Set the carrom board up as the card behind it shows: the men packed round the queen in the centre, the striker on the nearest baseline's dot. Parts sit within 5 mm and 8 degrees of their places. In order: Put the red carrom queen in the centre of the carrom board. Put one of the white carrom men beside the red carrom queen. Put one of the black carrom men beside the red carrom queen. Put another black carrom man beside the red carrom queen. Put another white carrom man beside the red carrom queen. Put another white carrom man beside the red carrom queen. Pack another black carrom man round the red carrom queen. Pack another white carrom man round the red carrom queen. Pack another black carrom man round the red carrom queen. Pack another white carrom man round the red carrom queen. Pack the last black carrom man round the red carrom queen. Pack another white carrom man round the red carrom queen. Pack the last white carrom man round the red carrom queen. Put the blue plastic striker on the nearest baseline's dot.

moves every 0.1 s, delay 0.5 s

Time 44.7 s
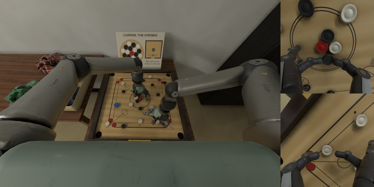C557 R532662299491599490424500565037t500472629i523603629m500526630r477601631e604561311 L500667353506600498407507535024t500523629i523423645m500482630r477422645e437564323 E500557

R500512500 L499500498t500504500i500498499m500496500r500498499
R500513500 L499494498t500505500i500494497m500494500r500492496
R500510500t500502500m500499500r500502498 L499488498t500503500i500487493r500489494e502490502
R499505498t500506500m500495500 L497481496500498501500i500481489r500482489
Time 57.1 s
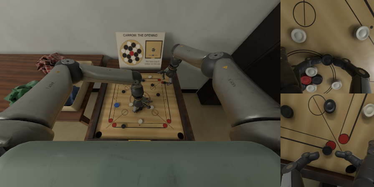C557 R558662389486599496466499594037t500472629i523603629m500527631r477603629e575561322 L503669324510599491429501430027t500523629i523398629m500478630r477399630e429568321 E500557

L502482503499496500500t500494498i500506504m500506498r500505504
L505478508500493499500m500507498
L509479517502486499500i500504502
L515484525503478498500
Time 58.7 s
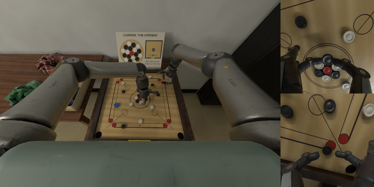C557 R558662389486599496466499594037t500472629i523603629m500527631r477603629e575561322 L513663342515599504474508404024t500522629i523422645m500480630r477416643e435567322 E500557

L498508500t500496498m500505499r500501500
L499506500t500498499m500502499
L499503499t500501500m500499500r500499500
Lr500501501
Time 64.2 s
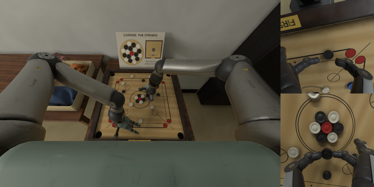C557 R516662351483599504467491594024t500478629i523578645m500519630r477578645e589562318 L474663291500600500404500526037t500528629i523397629m500474631r477400631e414560319 E500557

R496509498 L499512498
R494510498 L498512498
R495508498t500505497m500494498 L499509499t500498500m500502500r500497498
R496506498t500502499m500498499 L500506499t500494500m500505500
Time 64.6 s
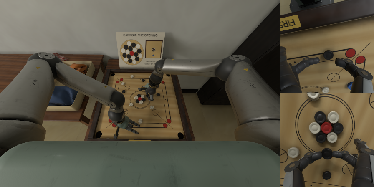C557 R516662351483599504467490594024t500478629i523578645m500520631r477578645e589562319 L474663291500600500404500526037t500528629i523397629m500474631r477400631e414560319 E500557

R498503498t500499500m500501500 L500503499t500491500m500508500
Lt500491500m500505500
Rt500499500m500501500 Lt500501500m500501500
Rt500498500m500501500 Lt500503499i500501501m500503499r500501501
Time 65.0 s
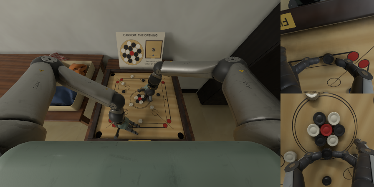C557 R514666350483599504467491594024t500478629i523578645m500520631r477578645e587565319 L474668290500600500403500526036t500528629i523397629m500474631r477399631e414564318 E500557

R501499499t500496500m500503500 Lt500501498i500503503m500506497r500505504
R501493499t500494500i500508496m500505500r500505498 L500500500t500498498i500506505m500508497r500506505
R501487499499499499500i500514492r500515491 L500497499i500506505r500506505
R502481502499496499500t500497500i500514492r500517490 L500492499t500495498i500506505m500507498r500506505
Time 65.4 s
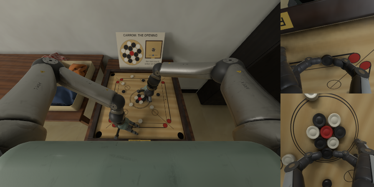C557 R514667351483598505467490594026t500477629i523578645m500521631r477580644e587565319 L473669291500600500404500526026t500522629i523397629m500478630r477397629e414564318 E500557

R503479506499493499500i500513492r500513491e498483503 L500486500t500494499i500506505r500506505
R506480512500486498500i500510494r500509493 L502480504500503500500i500507505r500507505
R508485518500479497500i500508494 L503478509500505500500t500494498i500507505r500507505
R511492524500472496500i500506495r500503498 L505482518500509500500i500507504m500507498r500507504
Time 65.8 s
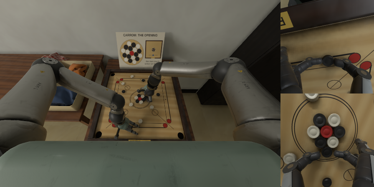C557 R514664350484599504466490594035t500473629i523584642m500525631r477585642e587564319 L474668290501600500404501526025t500524628i523401632m500481629r477401632e413564318 E500557

R513498528501466496500r500504496 L507487528499514500500i500507504r500507504
R514500530501464496500e471487507 L510493538499519499500i500507504r500506503e499486500
R514500531502464496500r500504497 L512497545499523499500t500494497i500507504r500506503e502487501
R513500530503464496500 L513499547499524498500i500507503r500505503
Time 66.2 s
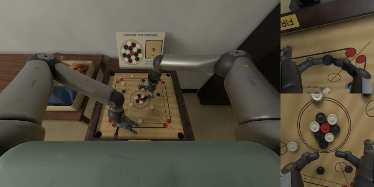C557 R516656356486599501447492585037t500471629i523598633m500526631r477597634e585556321 L474661293501600500405501530024t500523629i523409638m500482629r477409638e413558319 E500557

R514503529504464496500 L513499548499524498500r500505502
R512507526504469497500 L513499548499524499500
R510513520503475498500 L513500547499524499500e521493507
R507512513502483498500 L511507540499520499500e523497507
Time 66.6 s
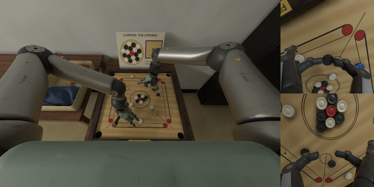C557 R523656369493600497412495547037t500471629i523602630m500526631r477601630e574551323 L478658308502600498416502555024t500523629i523417643m500482630r477417643e413552319 E500557

R504507507502490499500e490511500 L508513532500517499500
R502502502501495500500e496509500 L506512522500512499500
L504507513500507500500
L502503505
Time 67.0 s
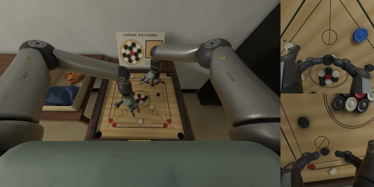C557 R528659380499600499400499502037t500471629i523602630m500526631r477603629e564551324 L484658329503600495442506581024t500523629i523422645m500482630r477422645e419549321 E500557

hold
hold
hold
hold
